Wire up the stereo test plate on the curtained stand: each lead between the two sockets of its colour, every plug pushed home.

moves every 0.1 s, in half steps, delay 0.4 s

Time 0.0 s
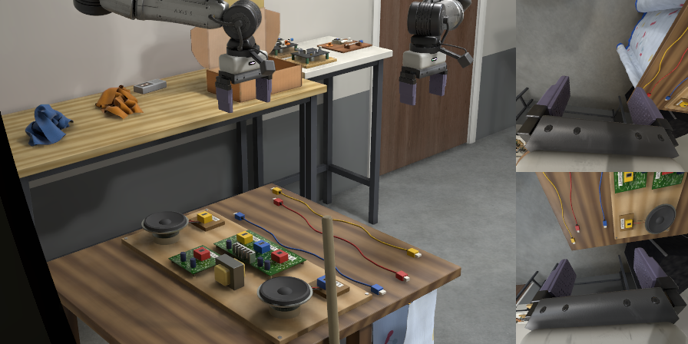C522 R489627673500600500425500434094e412565692 L591636706500600500424500434094e618597783

hold
B500495500
B500482500
B499466500
B499454500
B499453500
B499461501
B500476501
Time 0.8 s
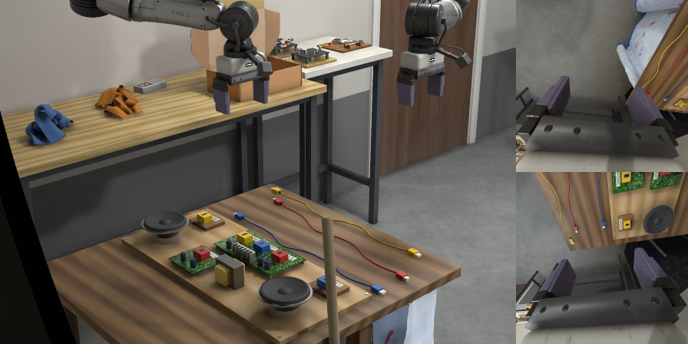C522 R485628668500600500425500434094e406565688 L586636702500600500425500434094e612597779

hold
hold
hold
hold
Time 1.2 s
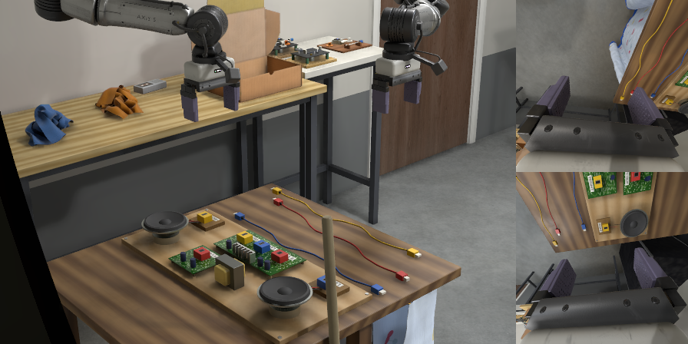C522 R471627657500600500425500434094e394565677 L572636691500600500425500434094e599597768

hold
hold
hold
R500502500 L500502500
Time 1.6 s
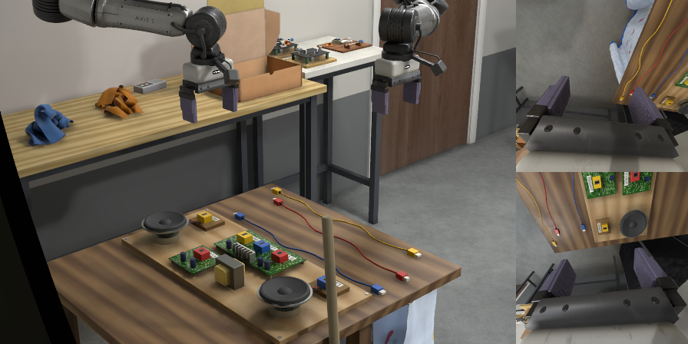C522 R472627657500600500425500434094e394565677 L573636691500600500425500434094e600597768

R500512500e500512500 L500512500e500512500
R500526500e500526500 L500526500e500526500
R500538502e500538500 L500538500e500538500
R500546500e500544500 L500546500e500544500
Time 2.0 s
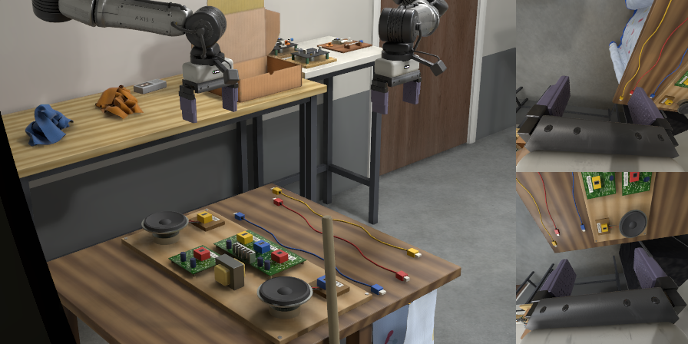C522 R472628657500600500425500434094e394565677 L573636691500600500425500434094e600597768

R500554500e500550500 L500552500e498548502
R500552500e500548500 L500552500e498546502
R500544500e500542500 L500544500e500542500
R500540500e500540500 L500540500e500542500
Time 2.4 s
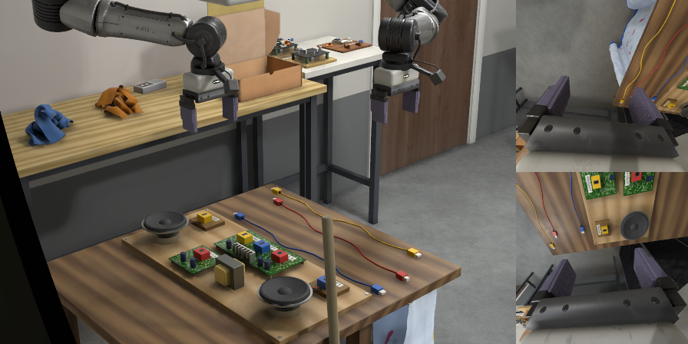C522 R472635657500600500425500434094e394573677 L573644691500600500425500434094e599604768

R500540500e500542500 L500540500e500542500
R500540500e500542500 L500542500e500542500
R500540500e500540500 L500540500e500540500
R500538500e500538500 L500536500e500538500
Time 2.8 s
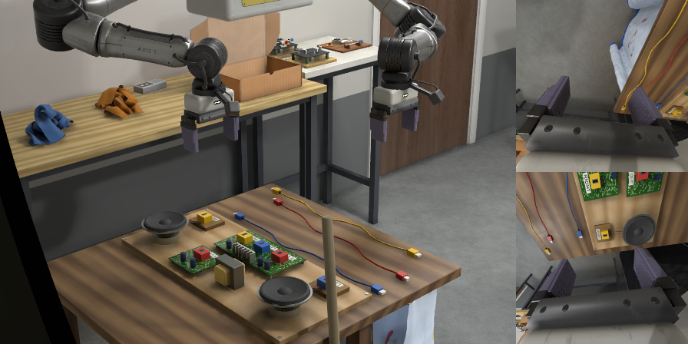C522 R472644657500600500425500434094e394580677 L573653691500600500425500434094e599612768

R500538500e500538500 L500536500e500538500
R500538500e500538500 L500540500e500540500
R500538500e500538500 L500540500e500540500
R500532500e498536500 L500532500e502536498
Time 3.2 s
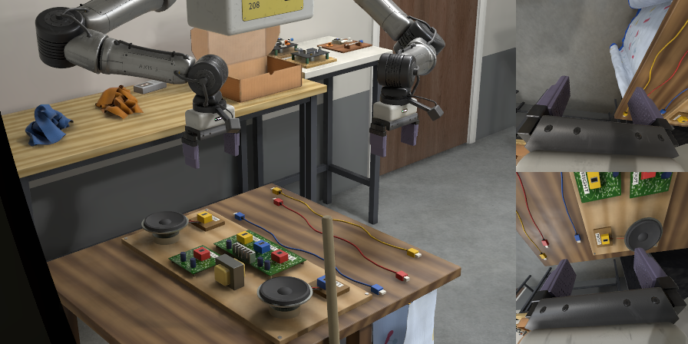C522 R472654657500600500425500434094e394591677 L573663691500600500425500434094e599623768

R500520500e498528500 L500520500e504528498
R500508500
hold
hold
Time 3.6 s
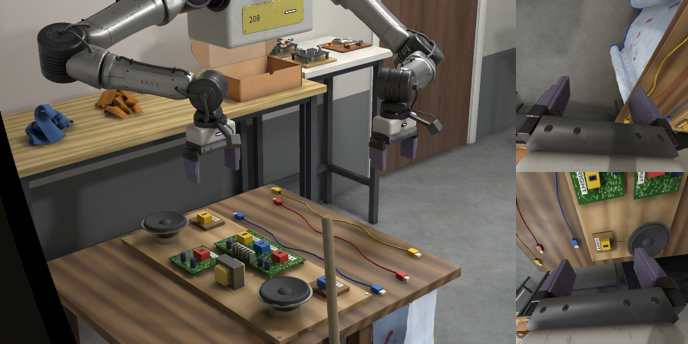C522 R472662657500600500425500434094e394600677 L573671691500600500425500434094e599631768

hold
hold
R504500496496490498460
R511500489494478496460
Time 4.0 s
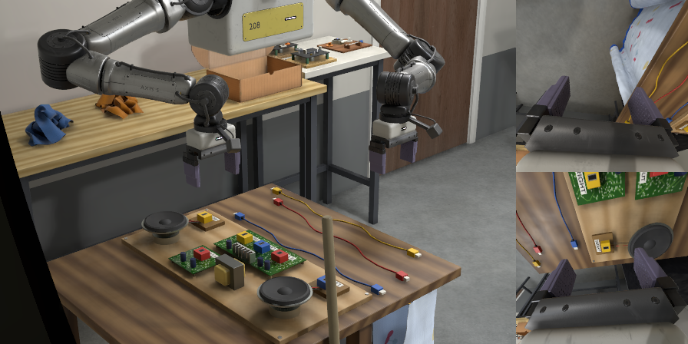C522 R472663657500600500425500434094e394601677 L573672691500600500425500434094e600632768

R520498480492470495460
R528498472490464495500
R535498469488462495500
R537498467488464495460
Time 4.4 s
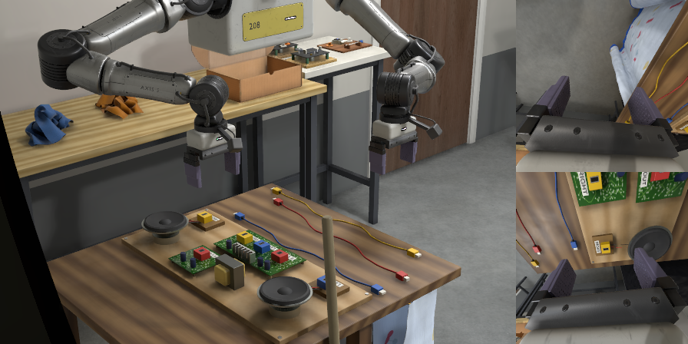C522 R472663657501600498428500430094e394601677 L573672691500600500425500434094e600633768

R537498465486464495460
R537498465486464497464
R537500465486464497500
R539498465486464497500
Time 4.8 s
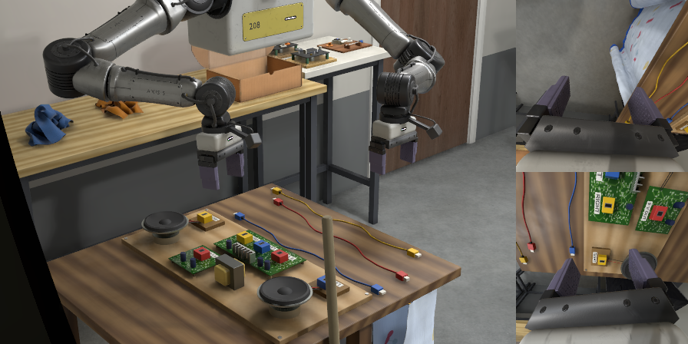C522 R480663650507599491452496413070e398607676 L573672691500600500425500434094e600633768

R539498465486464499500
R539498465486464499500
R539498465484464499500
R539498465484466501500
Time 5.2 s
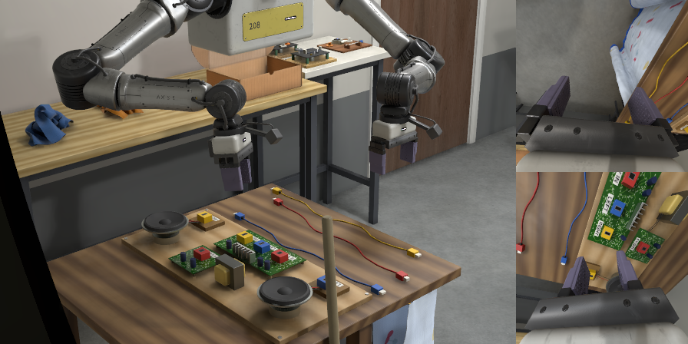C522 R488662642513598484477487404036e404613673 L573672691500600500425500434094e600633768

R539500465484466501500
R541500463482466500500
R539500463482466502500
R539500465482466504500
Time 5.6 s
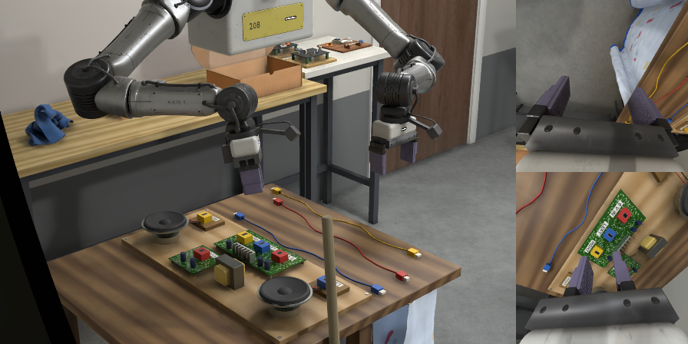C522 R496662635518596477503477403034e410617671 L573672691500600500425500434094e600633768

R541500465482466504500
R541500465482466502500
R541500467482466504500
R539500465480466504500
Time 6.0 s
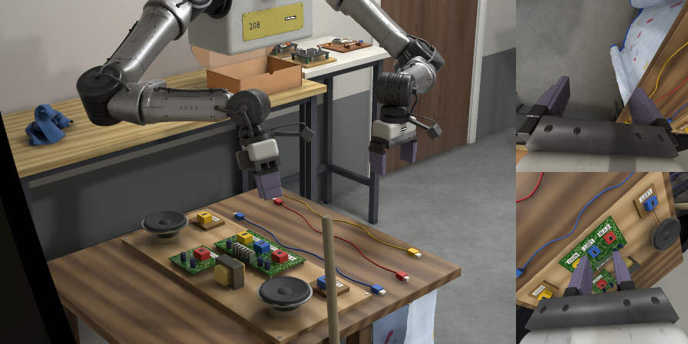C522 R505662627523593471528465411034e417620669 L573672691500600500425500434094e600633768

R541502465480468504500
R539502465479468506500
R541502467479468508500
R541502467477468508500
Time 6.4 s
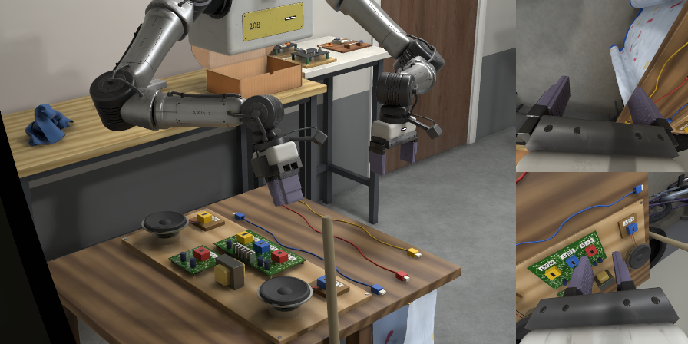C522 R513662621527590465548456424034e423621667 L573672691500600500425500434094e600633768

R541504469477470506500
R539506469477470508500
R539508469477470510500
R541506469477472510500
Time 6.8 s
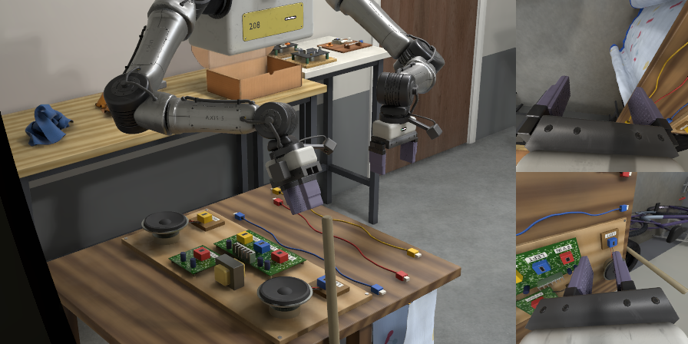C522 R521662613532585459566449445034e430622665 L573672691500600500425500434094e600633768

R539508469477472510500
R539508471475472510500
R536510473475472510500
R536512473475472512500
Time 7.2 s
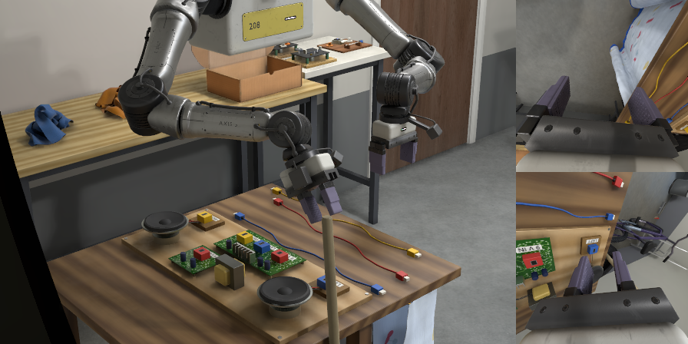C522 R530664606537580453579446471034e438623664 L573672691500600500425500434094e600633768

R536514473475472512500
R534516475475474512500
R532520477475476512500
R532522479473476514500
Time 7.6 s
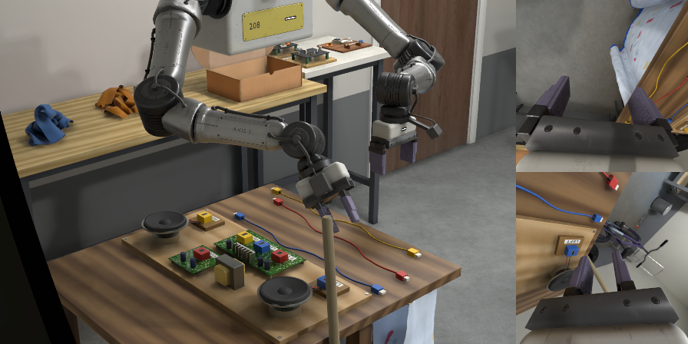C522 R539666599542573447587451502034e448623662 L573672691500600500425500434094e600633768

R530524480473476514500
R525528484473476514500
R519532486473476516500
R517536489473478516500
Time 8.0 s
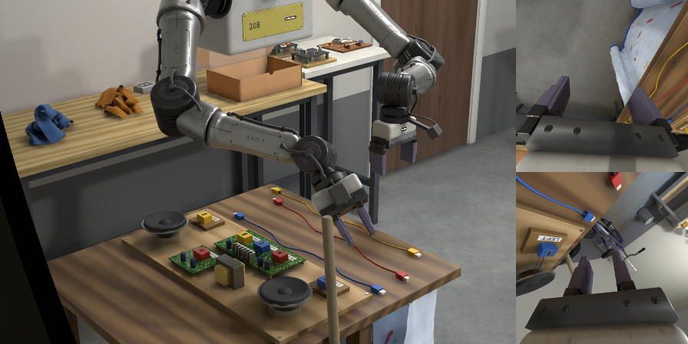C522 R547670594546567441589463527034e456624662 L573672691500600500425500434094e600633768

R512532495473478516500
R508528499473480516500
R504520500477484514500
R502514502481488510500
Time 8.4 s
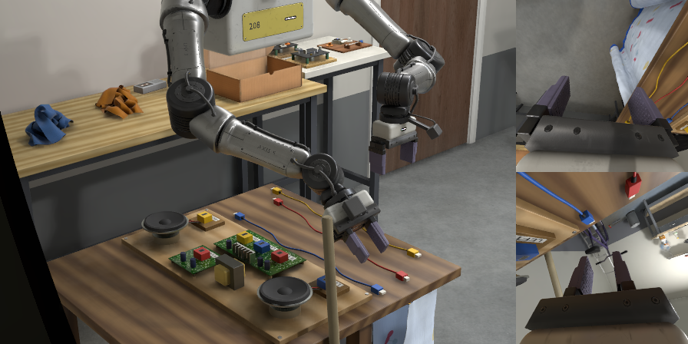C522 R551677591549560437585480548034e464626664 L573672691500600500425500434094e600633768

R500506500490492505500
hold
hold
hold
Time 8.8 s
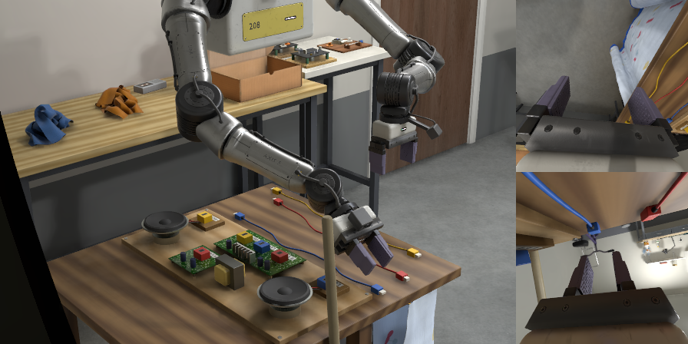C522 R553682591552553433579499561034e466628666 L573672691500600500425500434094e600633768

R500506502500500500491
R500512502
R500524500
R502532500
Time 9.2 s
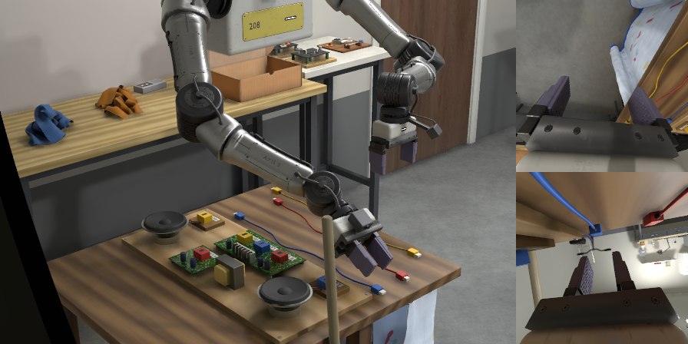C522 R553682591553553433579500562034e466629666 L573672691500600500425500434094e600633768

R500536500
R500532500
R500522500
R500512500
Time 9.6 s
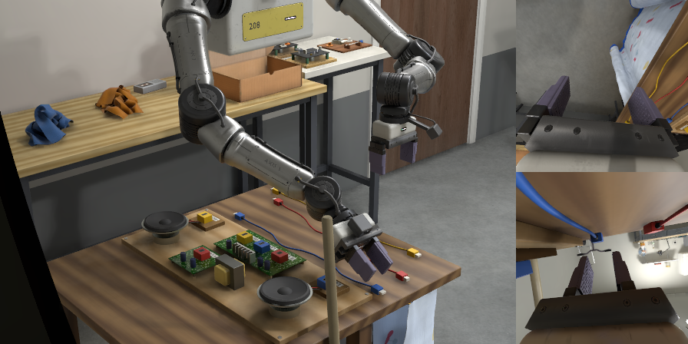C522 R553687591553553433578500562034e468631667 L573672691500600500425500434094e600633768

R500506500
hold
hold
R500502500500498500475
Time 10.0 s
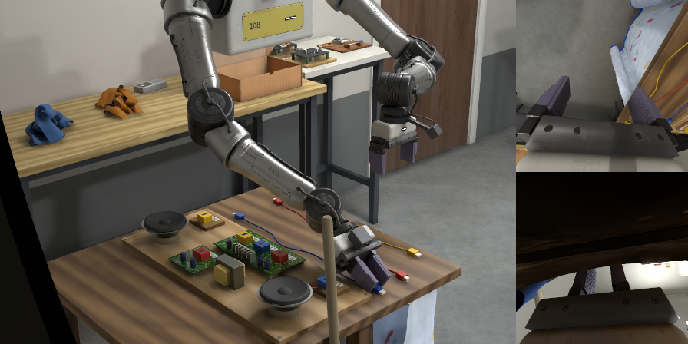C522 R553691591553553433578500562025e471633669 L573672691500600500425500434094e600633768

hold
hold
hold
hold
hold
